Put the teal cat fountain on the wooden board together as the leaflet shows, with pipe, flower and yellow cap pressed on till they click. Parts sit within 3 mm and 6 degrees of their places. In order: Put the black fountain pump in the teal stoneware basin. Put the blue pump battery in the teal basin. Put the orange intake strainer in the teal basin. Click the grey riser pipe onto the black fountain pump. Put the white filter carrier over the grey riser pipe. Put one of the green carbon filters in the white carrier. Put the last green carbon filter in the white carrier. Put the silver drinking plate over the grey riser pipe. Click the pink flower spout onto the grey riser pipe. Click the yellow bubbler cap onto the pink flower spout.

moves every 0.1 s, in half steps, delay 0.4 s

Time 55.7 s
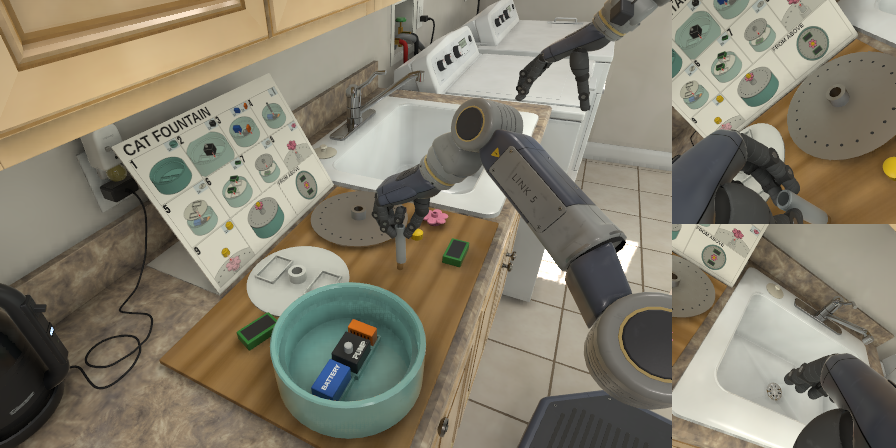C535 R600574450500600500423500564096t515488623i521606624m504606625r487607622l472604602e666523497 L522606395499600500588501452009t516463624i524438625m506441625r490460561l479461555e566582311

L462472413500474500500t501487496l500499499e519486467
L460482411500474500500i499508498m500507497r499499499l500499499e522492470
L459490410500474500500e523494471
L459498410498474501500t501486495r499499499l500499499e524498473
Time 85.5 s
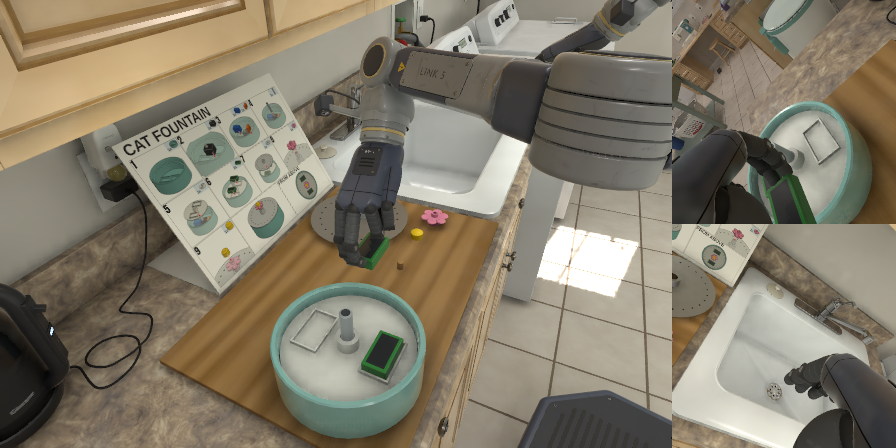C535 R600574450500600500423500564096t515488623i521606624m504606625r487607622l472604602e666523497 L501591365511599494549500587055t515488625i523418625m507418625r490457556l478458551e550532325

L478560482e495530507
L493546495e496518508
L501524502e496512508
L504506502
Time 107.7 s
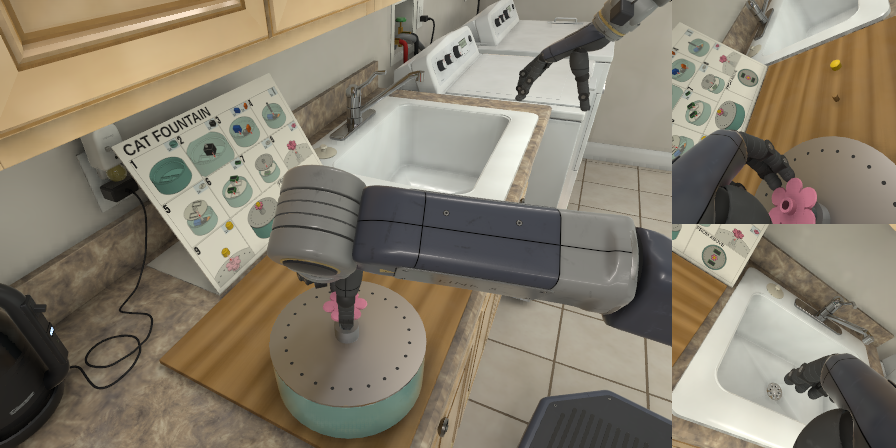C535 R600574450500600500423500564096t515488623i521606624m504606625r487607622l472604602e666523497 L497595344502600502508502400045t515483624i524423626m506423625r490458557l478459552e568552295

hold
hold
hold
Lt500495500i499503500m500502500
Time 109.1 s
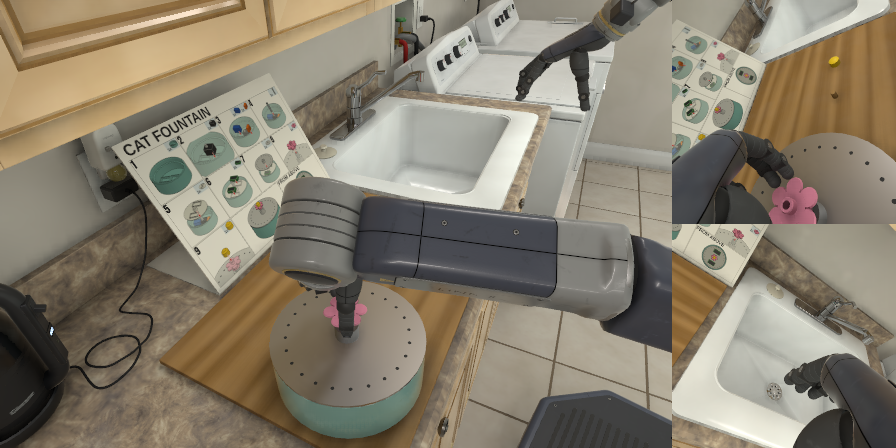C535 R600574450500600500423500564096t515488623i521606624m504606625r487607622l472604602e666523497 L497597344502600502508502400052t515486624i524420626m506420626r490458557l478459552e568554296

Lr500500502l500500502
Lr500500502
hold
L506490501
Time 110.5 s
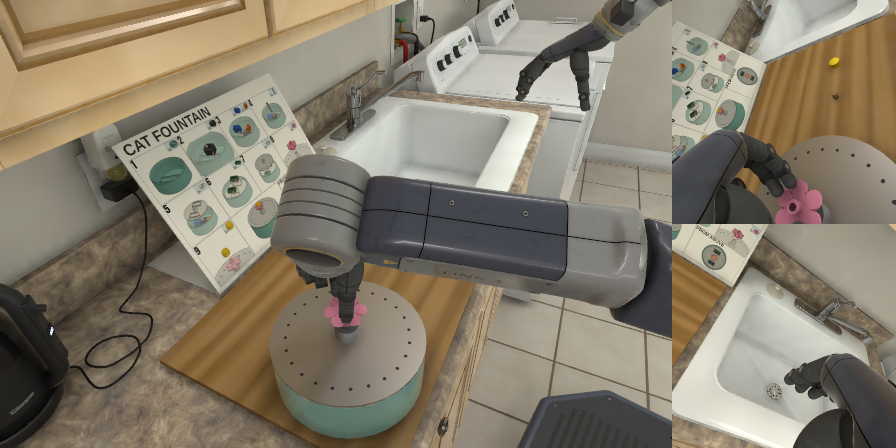C535 R600574450500600500423500564096t515488623i521606624m504606625r487607622l472604602e666523497 L497594343501600500508500400025t515472624i523433625m506432625r490460566l479461559e568551295

L502524499t499510502i501494501m500497501
L502526499t500511503i501493502m500496502
L500524497t499512503i501492502
Lt500513503i501492502m500496502
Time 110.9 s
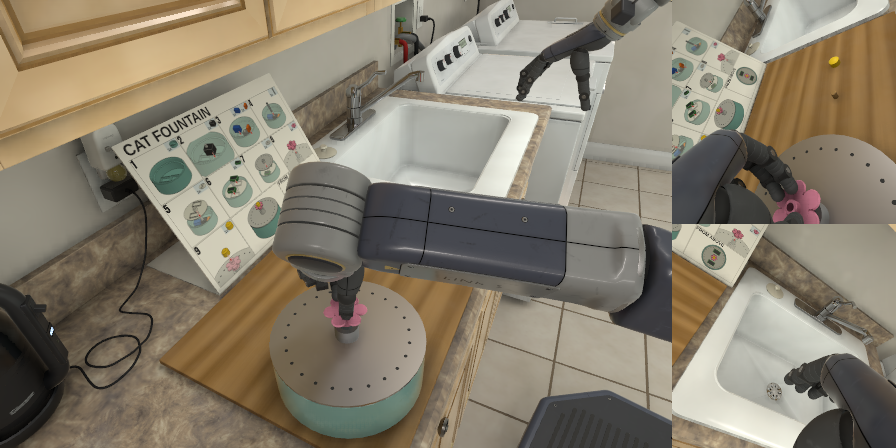C535 R600574450500600500423500564096t515488623i521606624m504606625r487607622l472604602e666523497 L497595344500600501508501400016t515467623i523437624m506435624r490460566l478461559e568552295

Lt500514502i501492502m500496502
Li501492502m500495502
Lt499515502i501492502
Li501491502
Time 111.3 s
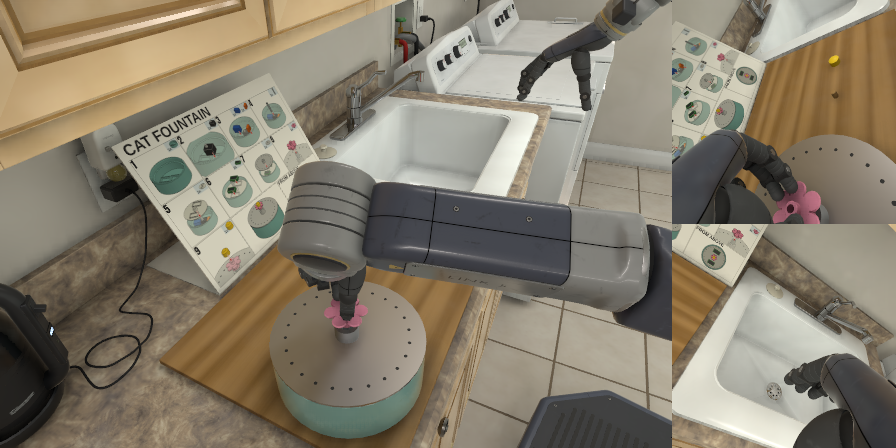C535 R601574450500600500423500564096t515488623i521606624m504606625r487607622l472604602e666523497 L498596344499600500508500400018t515468623i523436624m506435624r490459566l479461560e568552295

L501524494t499518502i501487502m501491502
L501512494t499519501i501485501m501490501
L503496498t499518501i501485501m501490501
L511476514t500509500i500502499
L521462537t500493500i499507499m500496501e500478497
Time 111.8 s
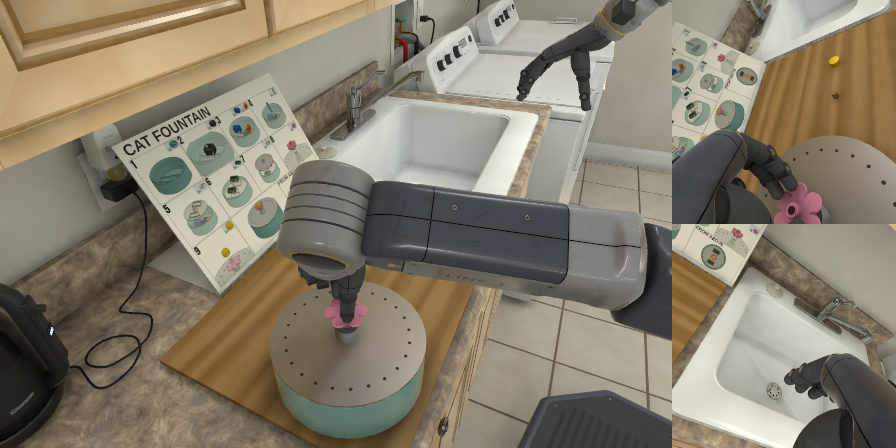C535 R601574450500600500423500564096t515488623i521606624m504606625r487607622l472604602e666523497 L497595344499600500508501400025t515473624i523434625m506433625r490459566l479461560e568552295

L537474563501502502500t501489499i499507499m499503499e499488498
L547498585m499505499e498504501
L548518592500502500500t500495499i500502500e495514507
L544526590t500498500e489512512
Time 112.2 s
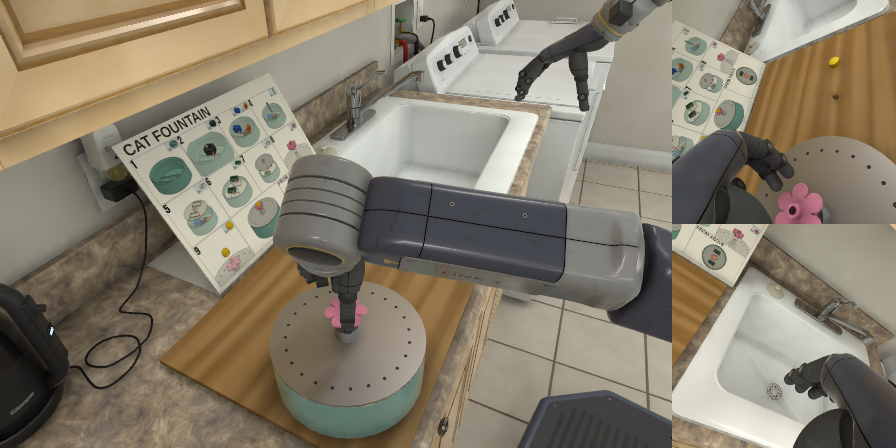C535 R600574450500600500423500564096t515488623i521606624m504606625r487607622l472604602e666523497 L498594345500600500508500400054t514491625i524420626m507423626r490459566l479461560e568551295

L544530588502502499500e485516517
L546532586e485512517
L547532588501502502500
L546534586
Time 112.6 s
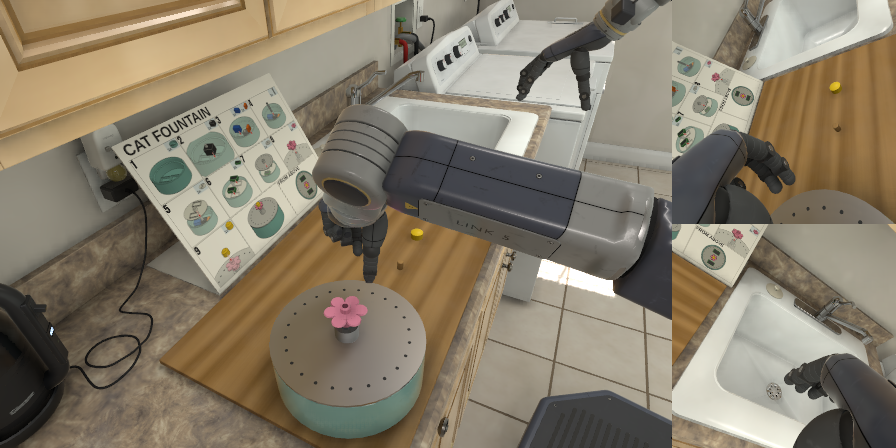C535 R600574450500600500423500564096t515488623i521606624m504606625r487607622l472604602e666523497 L506592362500600500506500400038t515480624i523427625m506427625r490459566l479461560e568551294

L544536588500502500500
L543538586500504500500e473512537
L544540585e473508540
L543540583501502502500e472512545
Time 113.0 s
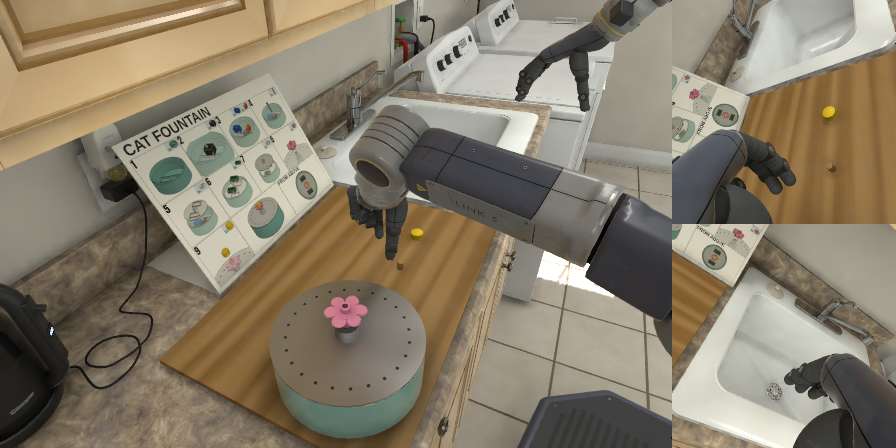C535 R600574450500600500423500564096t515488623i521606624m504606625r487607622l472604602e666523497 L515600381500600500505500400037t515479624i524428625m506427625r490459566l479461560e565553298

L542540579e473518550
L538540570e476518550
L529534553500502500500e481512541
L519524533e488510527
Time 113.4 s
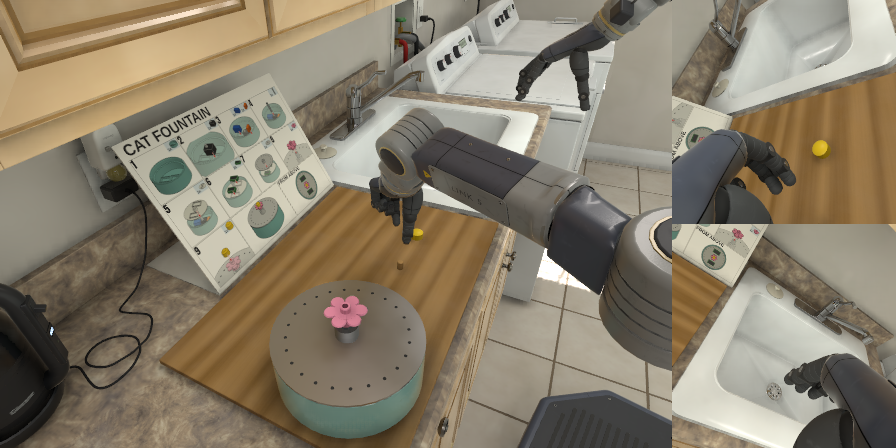C535 R600574450500600500423500564096t515488623i521606624m504606625r487607622l472604602e666523497 L525609401500600499503499400037t515479624i524428625m506427625r490459566l479461560e559556307

L510512515e496506511
hold
L502498499501500502500
hold
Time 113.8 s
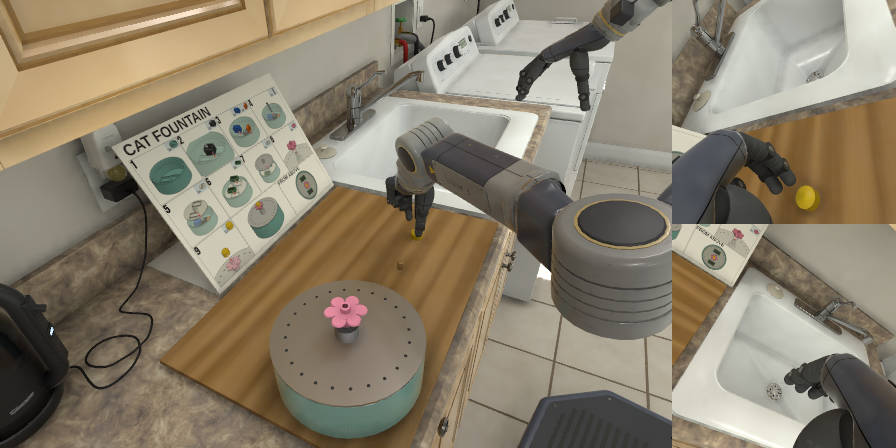C535 R600574450500600500423500564096t515488623i521606624m504606625r487607622l472604602e666523497 L532617416500600499502499400037t515479624i524428625m506427625r490459566l479461560e554559317

L502500499
L502510499
L502518499t500498500i500502500m500503500
L502520499t500495499i500503499m500503499
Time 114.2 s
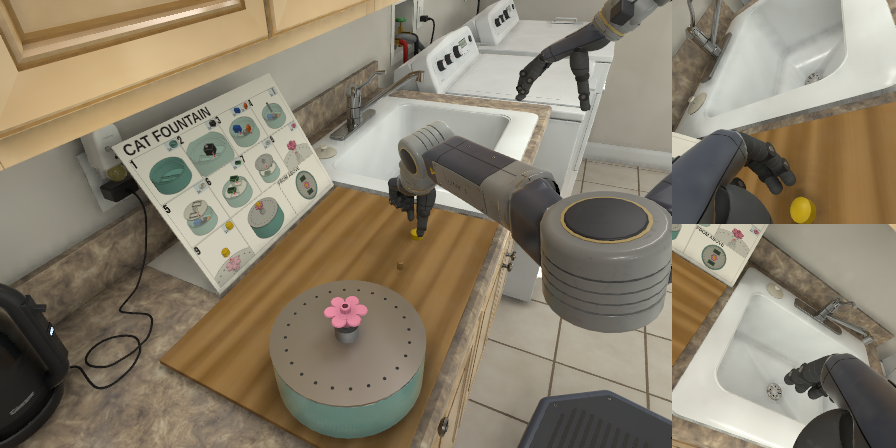C535 R600574450500600500423500564096t515488623i521606624m504606625r487607622l472604602e666523497 L533619418500600500502500400037t515479624i524428625m506427625r490459566l479461560e553560318

L503520500t500497500i500503500m500503500
L503514500t500491500i500510500m500510500
Lt500490500i500511500m500511500
L502500499t500497500i500503500m500502500
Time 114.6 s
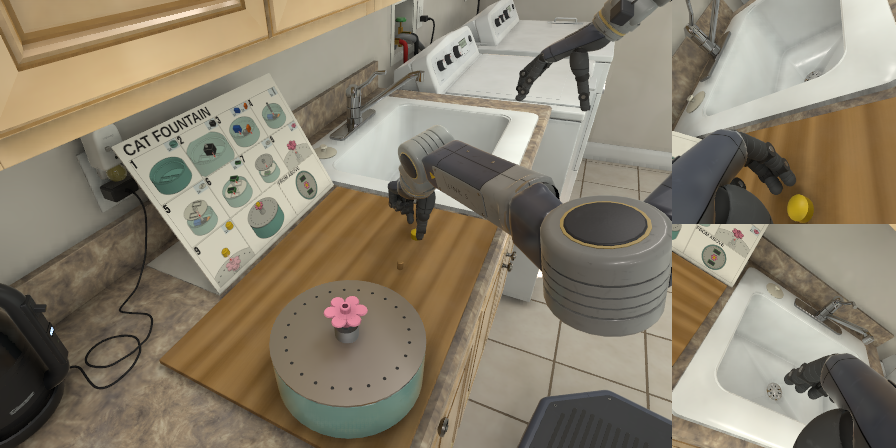C535 R600574450500600500423500564096t515488623i521606624m504606625r487607622l472604602e666523497 L533621418500600500502500400036t515479624i524428625m506428625r490459566l479461560e554561318

Lt501490497i499504498m500503498r500500499l500500499
Lt502480493i498508497m500507496r500500497l501500497
Lt503474490i498513496m500512495
Li498513496r500500497l501499497
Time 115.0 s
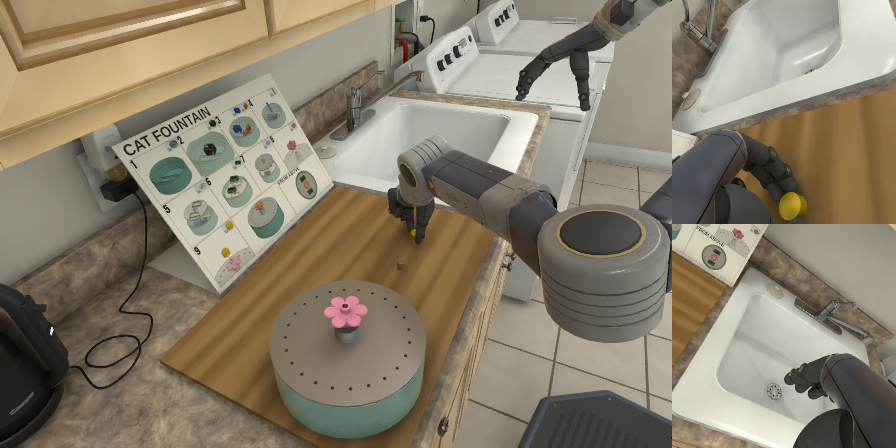C535 R600574450500600500423500564096t515488623i521606624m504606625r487607622l472604602e666523497 L533625418500600500501500400019t515471625i524438626m506437625r490459566l479461560e554563318

L503490500t502476491i498515495m499513495r500500497
L502480496l500500498
L494470479r500500497l500500498
L483462460t503475490l500500498e509480473
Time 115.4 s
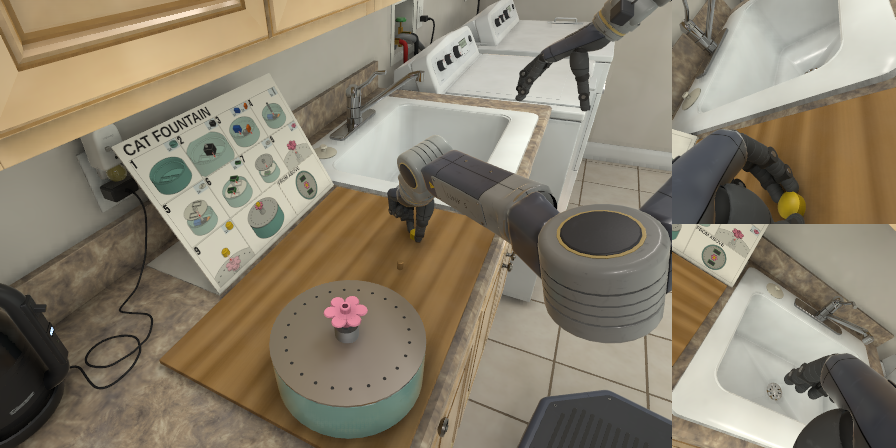C535 R600574450500600500423500564096t515488623i521606624m504606625r487607622l472604602e666523497 L533625418500600500501500400016t516468623i524437625m506437625r490460564l479461557e554563318

L474456439e516476459
L467452424r500499497l500499498
L463452417
L461454416
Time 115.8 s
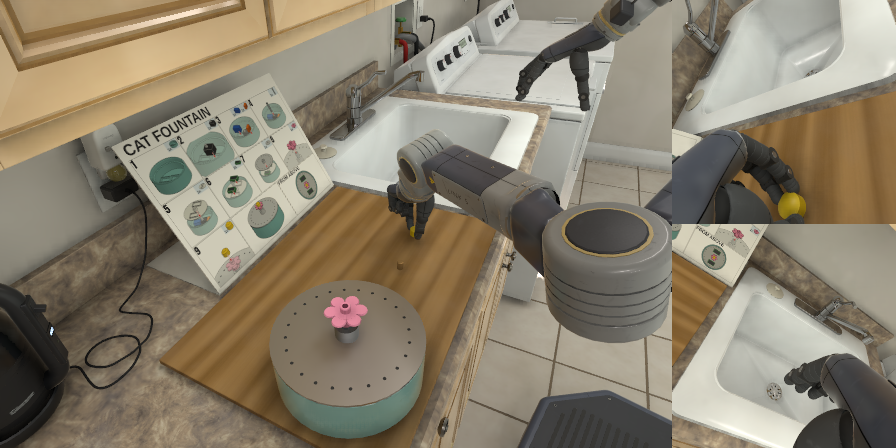C535 R600574450500600500423500564096t515488623i521606624m504606625r487607622l472604602e666523497 L532621416500600500502500400016t515468624i524438625m505438625r490460560l479460554e554562317

L461456416e523480464
L461456416r500499499l500499499
L463458415
L462458413e515486480
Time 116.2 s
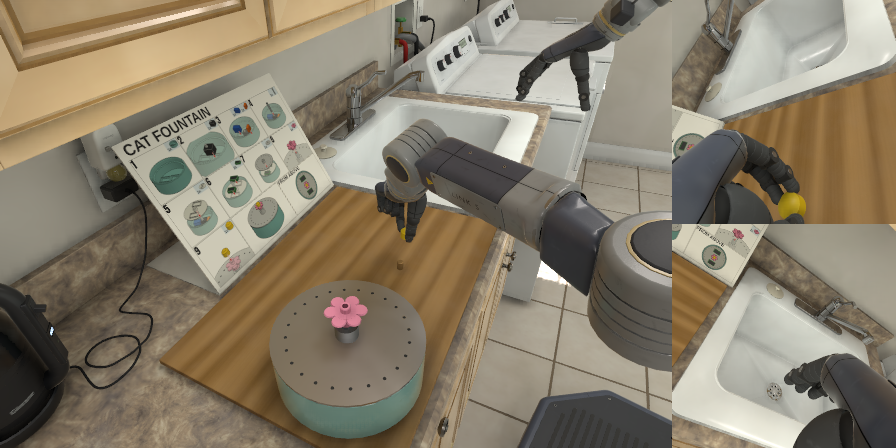C535 R600574450500600500423500564096t515488623i521606624m504606625r487607622l472604602e666523497 L525611400500600500502500400015t515468624i524438625m505438625r490459557l478459552e560558306

L462460413e513478482
L462462413e508480488
L462464413e505486493
L459466413e497480500
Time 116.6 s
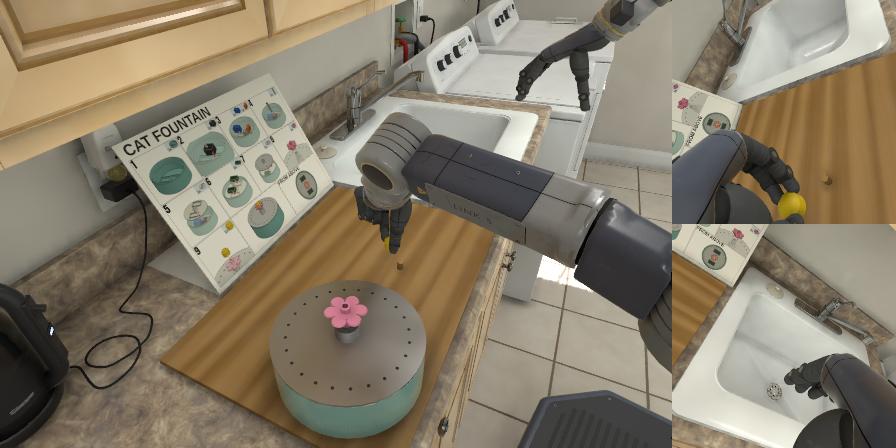C535 R600574450500600500423500564096t515488623i521606624m504606625r487607622l472604602e666523497 L516602381500600500502500400015t515468624i524438625m505438625r490458556l478458551e565555298

L461474416e497484502
L466480422e492486506
L476494440
L486506463
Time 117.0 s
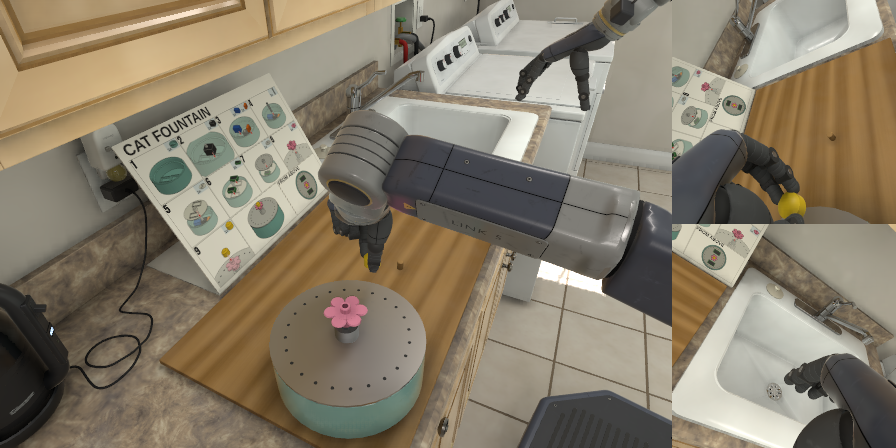C535 R600574450500600500423500564096t515488623i521606624m504606625r487607622l472604602e666523497 L506593362500600501502501400015t515468624i524438625m505438625r490458556l478458551e568551295

L495506484
hold
hold
L503498500
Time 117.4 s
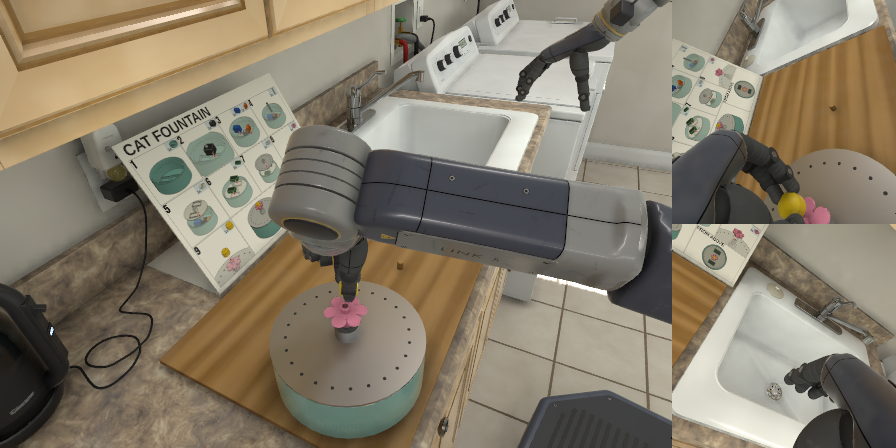C535 R600574450500600500423500564096t515488623i521606624m504606625r487607622l472604602e666523497 L498590345500600501502501400015t515468624i524438625m505438625r490458556l478458551e567549295

hold
hold
L504502502502500499500
L506506501503500498500
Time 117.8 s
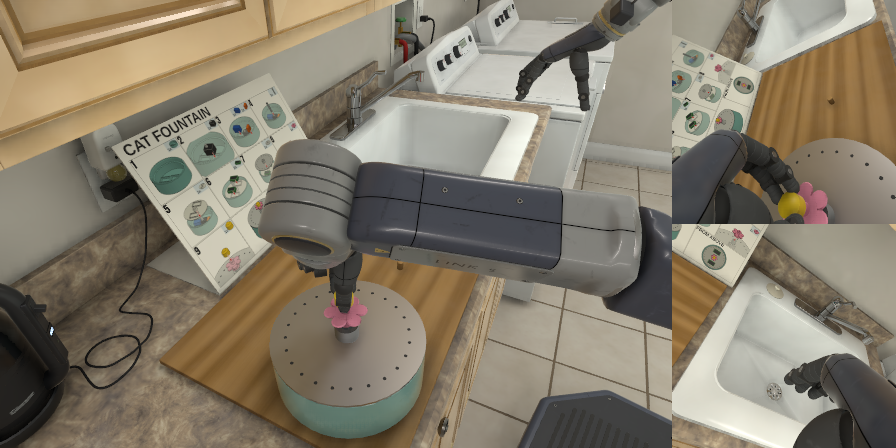C535 R600574450500600500423500564096t515488623i521606624m504606625r487607622l472604602e666523497 L497591343500600500501500400015t515468624i524438625m505438625r490458556l478458551e567549296

L506506501503500498500
L503504500
L503504500
L503506500
L503508500
